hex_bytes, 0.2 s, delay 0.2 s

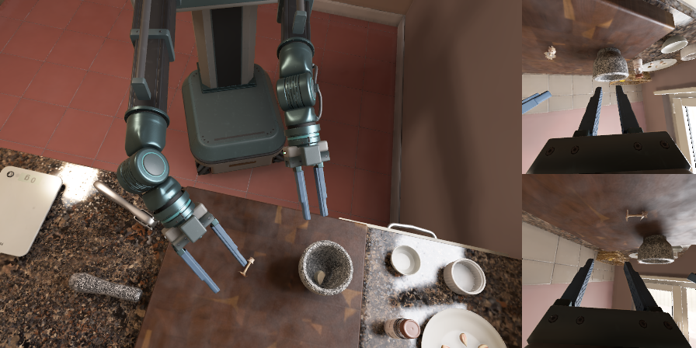R -23 637 89, 59 53 -61, 71 0 70, 57. L 148 629 208, 20 50 -84, 97 0 24, 25. Camera 796, 6 91 42, 100 -6 0

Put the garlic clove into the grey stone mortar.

80080080080080080049E7FD8037FC800800800B05
